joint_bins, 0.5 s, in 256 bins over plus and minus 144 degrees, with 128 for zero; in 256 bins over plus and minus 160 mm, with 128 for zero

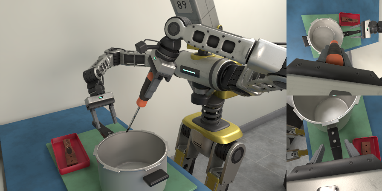R joints 95 46 -97 98 -66 64 -46, 459 -103 170, -2 50 -86, 100 3 -1, 65. L joints 126 53 -93 112 -63 79 44, 403 137 370, 27 -37 -89, -36 -89 26, 35. Torso joints 456. Base. Camera 766 728 611, -47 -81 -35, -86 52 -3

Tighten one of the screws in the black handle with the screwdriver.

121 134 133 127 137 125 116 150 128 106 127 113 130 134 135 58 128 128 128 128
